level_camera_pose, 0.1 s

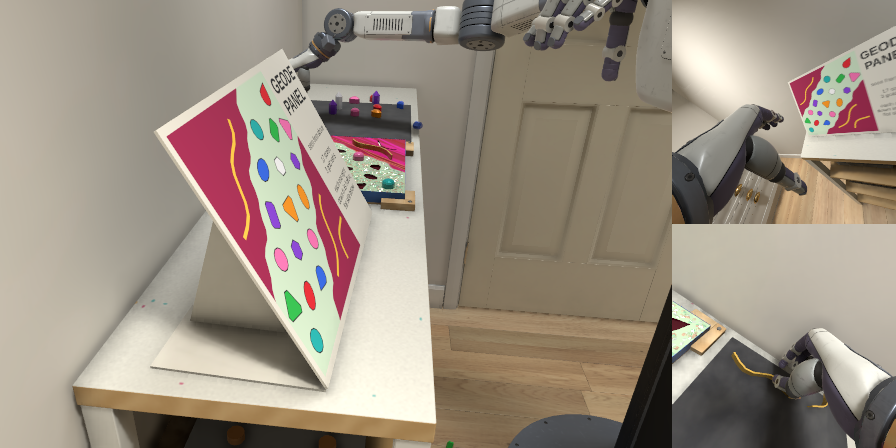R -104 352 1337, -9 100 0, -99 -8 10, 5, tips 15 32 125, 16 60 126, 6 44 75, -10 40 66, -21 39 60. L 250 95 584, -32 94 -13, 86 35 37, 96, tips 15 12 123, 21 -106 124, 4 -106 125, -13 -107 122, -28 -104 102. Base. Camera 1257, 1 45 89, 100 -2 0
R474588584491600500401492510005t500500500i500500500m500500500r500500500l500500500 L562524396468594487586535537096t500500500i500500500m500500500r500500500l500500500 B500500500

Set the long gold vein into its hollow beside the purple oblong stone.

R474590584491600501401491510005t500500499i500501500
